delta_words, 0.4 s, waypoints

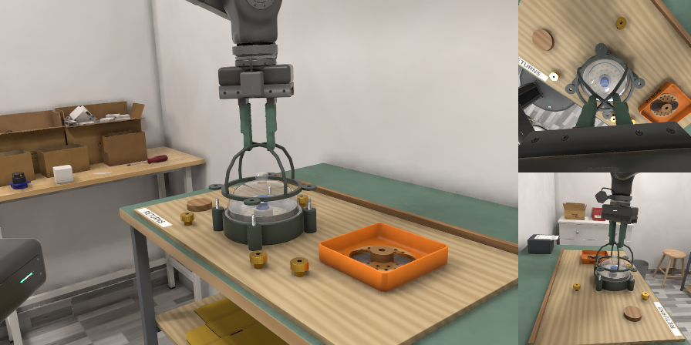R -6 139 753, 0 100 0, 98 0 -19, 26. Camera 298, -1 24 97, 100 5 0

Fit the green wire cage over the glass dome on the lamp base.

R right 2 down 14 tipaway 0 close 26
